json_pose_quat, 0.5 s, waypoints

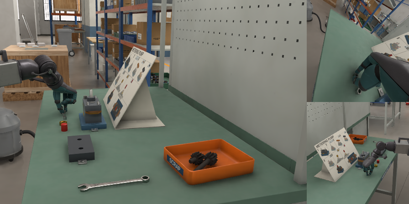R 512 461 15, 1 0 -100, 39 92 0, 0, tips 15 38 122, 16 61 122, 7 34 82, -8 30 73, -17 31 65. Base. Camera 848 -760 388, 3 96 -26, 100 -2 3
{"arm": {"position": [0.512, 0.461, 0.015], "rotation": [0.003, 0.197, 0.980, 0.002], "gripper": 0.000, "thumb": [0.015, 0.038, 0.122], "index": [0.016, 0.061, 0.122], "middle": [0.007, 0.034, 0.082], "ring": [-0.008, 0.030, 0.073], "little": [-0.017, 0.031, 0.065]}, "base": [0.000, 0.000, 0.000]}

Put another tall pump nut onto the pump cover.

{"arm": {"position": [0.511, 0.461, 0.048], "thumb": [0.017, 0.050, 0.117], "index": [0.018, 0.050, 0.119], "middle": [0.007, 0.032, 0.074], "ring": [-0.008, 0.028, 0.066], "little": [-0.015, 0.030, 0.060]}}
